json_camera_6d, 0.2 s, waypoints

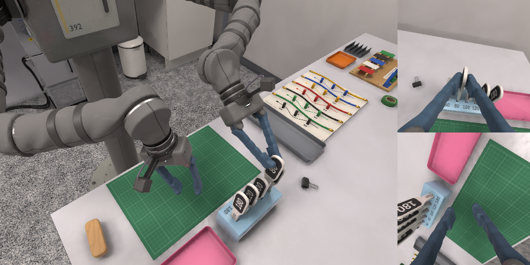R -28 136 582, 29 68 67, -94 7 33, 38. L 170 65 539, 50 87 -1, -77 44 -46, 7. Camera 650, 5 -67 -74
{"right": {"position": [-0.028, 0.136, 0.582], "rotation": [-0.175, 0.725, -0.667, -0.942, 0.074, 0.327], "gripper": 0.038}, "left": {"position": [0.170, 0.065, 0.539], "rotation": [0.394, -0.233, -0.889, -0.772, 0.441, -0.458], "gripper": 0.007}}

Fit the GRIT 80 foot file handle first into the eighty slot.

{"right": {"position": [-0.028, 0.136, 0.582], "rotation": [-0.174, 0.725, -0.666, -0.942, 0.074, 0.327], "gripper": 0.038}, "left": {"position": [0.169, 0.069, 0.543], "rotation": [0.394, -0.233, -0.889, -0.773, 0.440, -0.458], "gripper": 0.000}}
